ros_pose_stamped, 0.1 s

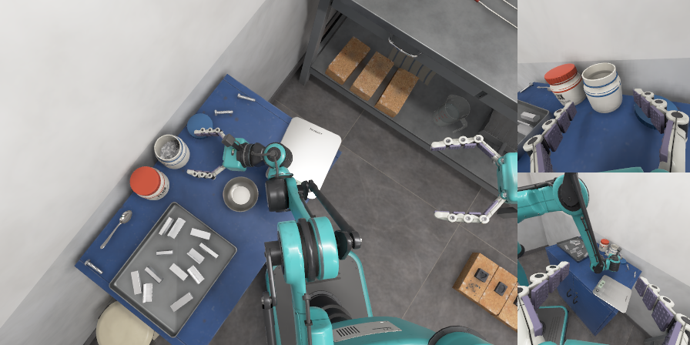R 449 -102 399, 19 89 -41, 98 -20 1, 116. L 662 384 72, 27 90 -34, 96 -29 0, 104. Camera 400 237 1030, 18 -3 -98, -16 -99 0
right_pose: {position: {x: 0.4491, y: -0.1021, z: 0.3988}, orientation: {x: -0.649, y: -0.531, z: -0.425, w: 0.342}}
right_gripper: {position: 0.1160}
left_pose: {position: {x: 0.6623, y: 0.3844, z: 0.0722}, orientation: {x: -0.660, y: -0.487, z: -0.460, w: 0.341}}
left_gripper: {position: 0.1040}

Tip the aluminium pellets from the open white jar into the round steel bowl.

right_pose: {position: {x: 0.4494, y: -0.1017, z: 0.3988}, orientation: {x: -0.648, y: -0.532, z: -0.425, w: 0.341}}
left_pose: {position: {x: 0.6729, y: 0.4181, z: 0.0596}, orientation: {x: -0.658, y: -0.485, z: -0.462, w: 0.343}}
